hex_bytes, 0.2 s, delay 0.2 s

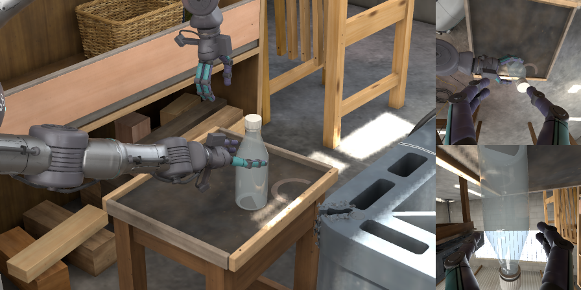R 49 665 1135, 74 30 60, -63 2 78, 69, tips 0 -41 96, 8 40 97, -8 40 97. L -2 530 1132, 13 99 2, 57 -9 81, 45, tips 0 29 96, 8 -28 97, -8 -28 97. Camera 1261, 0 49 87, 100 0 0

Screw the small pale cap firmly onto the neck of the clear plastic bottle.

8457E16E080783480417E80080080080080080080080080080080080080080080072C800800800800800800800800800
